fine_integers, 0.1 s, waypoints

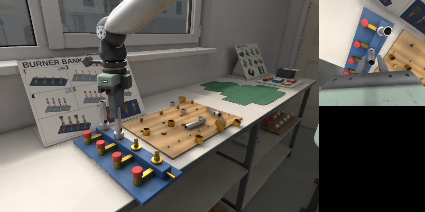R 571 -385 133, 0 0 -100, -60 -80 0, 32. Base. Camera 655 156 358, -35 -86 -36, -93 37 1
57089,-38518,13315,29787,-9950,81,3238,0,0,0

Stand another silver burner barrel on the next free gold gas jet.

55780,-39050,17764,29806,-9889,87,3238,-9,-6,-6
